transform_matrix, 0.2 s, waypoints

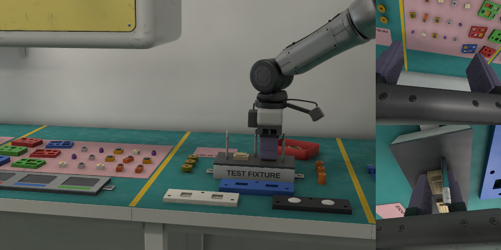R 459 -274 56, 0 0 -100, -100 0 0, 23. L 448 107 295, 0 0 -100, 0 100 0, 94. Base. Camera -658 -294 369, 96 18 -22, 18 -98 0
right matrix: 0.001 -1.000 -0.003 0.459 -1.000 -0.001 0.003 -0.274 -0.003 0.003 -1.000 0.056; gripper: 0.023
left matrix: -1.000 0.000 0.000 0.448 0.000 1.000 0.000 0.107 0.000 0.000 -1.000 0.295; gripper: 0.094
base: 0.000 0.000 0.000

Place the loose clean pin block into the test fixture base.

right matrix: 0.001 -1.000 -0.003 0.460 -1.000 -0.001 0.003 -0.274 -0.003 0.003 -1.000 0.051; gripper: 0.035
left matrix: -1.000 0.000 0.000 0.448 0.000 1.000 0.000 0.106 0.000 0.000 -1.000 0.295
